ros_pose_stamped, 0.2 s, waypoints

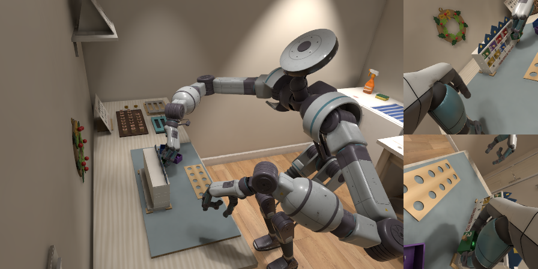R 755 -112 85, 44 0 -90, 0 100 0, 26, tips 21 26 153, 22 90 154, 9 55 79. L 654 332 151, 13 -7 -99, -86 49 -15, 36, tips 22 -19 153, 21 -97 154, 9 -54 92. Base. Camera 972 1013 909, -29 -81 -51, -95 31 5
right_pose: {position: {x: 0.7548, y: -0.1121, z: 0.0849}, orientation: {x: -0.001, y: 0.975, z: 0.001, w: 0.224}}
right_gripper: {position: 0.0259}
right_thumb: {thumb_x: 0.0214, thumb_y: 0.0261, thumb_z: 0.1530}
right_index: {index_x: 0.0220, index_y: 0.0896, index_z: 0.1543}
right_middle: {middle_x: 0.0088, middle_y: 0.0551, middle_z: 0.0788}
left_pose: {position: {x: 0.6538, y: 0.3316, z: 0.1507}, orientation: {x: -0.502, y: 0.861, z: -0.065, w: 0.040}}
left_gripper: {position: 0.0362}
left_thumb: {thumb_x: 0.0215, thumb_y: -0.0189, thumb_z: 0.1530}
left_index: {index_x: 0.0211, index_y: -0.0968, index_z: 0.1543}
left_middle: {middle_x: 0.0089, middle_y: -0.0542, middle_z: 0.0923}
base: {forward: 0.0000, left: 0.0000, turn_left: 0.000}

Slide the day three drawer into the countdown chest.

right_pose: {position: {x: 0.7609, y: -0.1122, z: 0.0850}, orientation: {x: -0.001, y: 0.975, z: 0.001, w: 0.224}}
right_gripper: {position: 0.0109}
right_thumb: {thumb_x: 0.0225, thumb_y: 0.0444, thumb_z: 0.1488}
right_index: {index_x: 0.0248, index_y: 0.0724, index_z: 0.1508}
right_middle: {middle_x: 0.0088, middle_y: 0.0551, middle_z: 0.0787}
left_thumb: {thumb_x: 0.0215, thumb_y: -0.0187, thumb_z: 0.1531}
left_index: {index_x: 0.0210, index_y: -0.0966, index_z: 0.1543}
left_middle: {middle_x: 0.0089, middle_y: -0.0542, middle_z: 0.0924}
base: {forward: 0.0000, left: 0.0001, turn_left: 0.000}
